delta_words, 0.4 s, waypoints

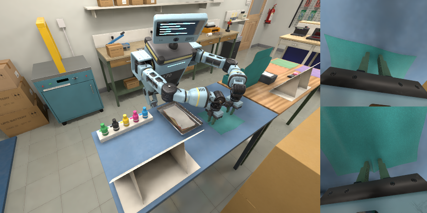R 358 727 726, 0 100 0, 50 0 -87, 25. L 528 727 826, 0 100 0, 51 0 -86, 24. Base. Camera 740, 0 63 78, 100 1 0

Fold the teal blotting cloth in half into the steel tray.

R left 1 down 3 away 1 tipleft 1 close 5 L right 1 down 4 near 1 close 5
